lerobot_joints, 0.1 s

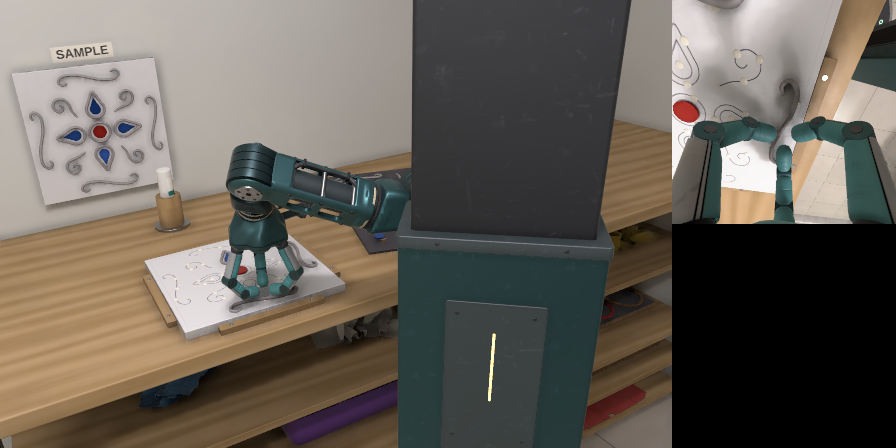R joints -113 12 101 -42 -107 -106, 6 358 31, 0 0 -100, -92 -40 0, 20, tips 0 -18 136, 16 9 137, -15 9 137. Torso joints 705. Base. Camera -808 30 538, 89 22 -41, 22 -97 -4
{"j1.pos": -112.9, "j2.pos": 11.7, "j3.pos": 101.2, "j4.pos": -42.3, "j5.pos": -107.1, "j6.pos": -105.6, "grip.pos": 13, "thumb_x.pos": 0.0, "thumb_y.pos": -18.5, "thumb_z.pos": 136.5, "index_x.pos": 15.8, "index_y.pos": 9.1, "index_z.pos": 136.7, "middle_x.pos": -15.5, "middle_y.pos": 8.9, "middle_z.pos": 136.7, "t1.pos": 705.0, "forward.pos": 0.0, "left.pos": 0.0, "turn_left.pos": 0.0}

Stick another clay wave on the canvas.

{"j1.pos": -112.8, "j2.pos": 11.3, "j3.pos": 99.3, "j4.pos": -41.9, "j5.pos": -105.4, "j6.pos": -104.0, "grip.pos": 14, "thumb_x.pos": 0.0, "thumb_y.pos": -19.1, "thumb_z.pos": 136.4, "index_x.pos": 15.5, "index_y.pos": 8.7, "index_z.pos": 136.3, "middle_x.pos": -15.4, "middle_y.pos": 9.0, "middle_z.pos": 136.3, "t1.pos": 705.0, "forward.pos": -0.2, "left.pos": 0.0, "turn_left.pos": 0.0}
